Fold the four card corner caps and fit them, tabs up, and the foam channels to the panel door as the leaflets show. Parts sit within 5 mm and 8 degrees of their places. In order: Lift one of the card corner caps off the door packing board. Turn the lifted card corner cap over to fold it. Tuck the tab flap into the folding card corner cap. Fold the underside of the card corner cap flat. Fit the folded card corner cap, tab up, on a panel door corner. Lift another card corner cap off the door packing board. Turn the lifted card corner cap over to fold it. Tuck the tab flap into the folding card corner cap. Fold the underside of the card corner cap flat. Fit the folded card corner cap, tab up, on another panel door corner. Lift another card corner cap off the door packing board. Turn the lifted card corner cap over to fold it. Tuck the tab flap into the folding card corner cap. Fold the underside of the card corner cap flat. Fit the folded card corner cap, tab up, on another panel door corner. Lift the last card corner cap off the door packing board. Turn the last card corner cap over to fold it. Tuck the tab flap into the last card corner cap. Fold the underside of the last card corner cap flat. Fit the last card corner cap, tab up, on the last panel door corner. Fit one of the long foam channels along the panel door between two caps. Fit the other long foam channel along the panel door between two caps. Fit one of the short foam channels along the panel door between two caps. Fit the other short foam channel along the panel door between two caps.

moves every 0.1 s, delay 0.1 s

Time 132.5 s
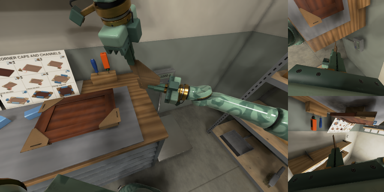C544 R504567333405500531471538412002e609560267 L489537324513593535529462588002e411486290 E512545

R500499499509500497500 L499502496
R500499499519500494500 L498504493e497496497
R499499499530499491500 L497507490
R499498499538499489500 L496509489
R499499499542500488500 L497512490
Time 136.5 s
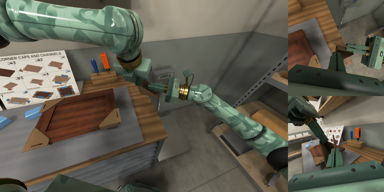C544 R504568334405501532531492595002e602580261 L493562327512593536594501467002e414507307 E512545

hold
L500501500
R499499499501499500500
R499499499507499498500 L501502503
R500499499513499497500 L502504506
R500499499516500496500 L503504507
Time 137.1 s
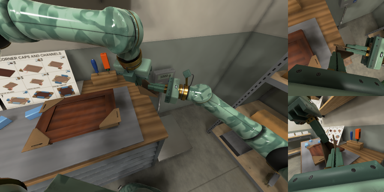C544 R504568334405501531531482593002e601581261 L494563329512593536594500467002e415508307 E512545

R500498498515500496500 L502503507
R499498498512499497500 L502501505
R499499499510499498500 L501501504
R499499499506499499500 L501501503500500500500
L500501502500500500510
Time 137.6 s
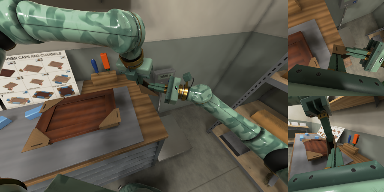C544 R504568334405501532530463588002e601582261 L495564331512592536594501467002e415509308 E512545

R499498497 L500501500500500500508
hold
hold
L500498500
L499491497
L497484493500499499500
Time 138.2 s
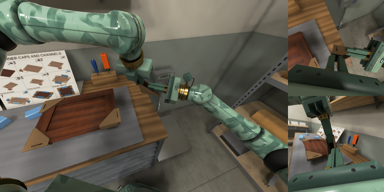C544 R504567333405500532529462588002e600582261 L495564331512593536594501466010e415508307 E512545

L497480491
L497482488
L494495480
L491510473
L494520483
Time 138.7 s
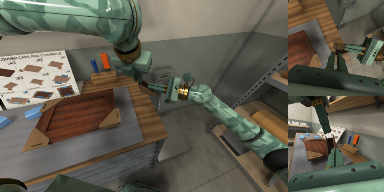C544 R504568333405500531529462588002e600582261 L492558324513592536594500467010e412504304 E512545

L500521500
L504512512
L505501514
L503496509
L501496502
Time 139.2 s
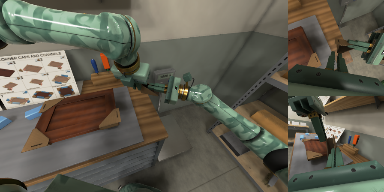C544 R504568333405500531529462588002e600582261 L493564325512593536594500467010e413508306 E512545

L498489493
R499500499502499499500 L496482488500502500540
R500500499513500495500 L497485493499513503540
R500499499526500492500 L500494503497526507540
R500500500538500489500 L502499511495538510540
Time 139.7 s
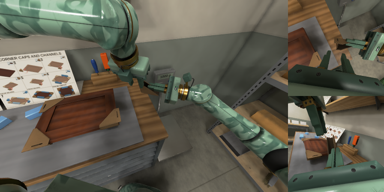C544 R504568333405500531527450582002e600583261 L492559323514593533589503455050e411507306 E512545

R500500501544499486500 L502499514495545512540
R500500500548500485500 L502498515495550512518e508517510
R500499499548500485500 L502497515495550512500
R500499499541500487500 L501498515495550512500
R500500499531500490500 L500498515495549512500
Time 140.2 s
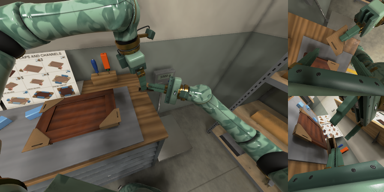C544 R504568334405500531506402519002e597587259 L493558331512599512525509404104e417516311 E512545

R500500500517500495500 L500498513495541510500
R500499499507500498500 L500498509497532508500e521511508
L500499505499518505500
L500500502500506502500
hold
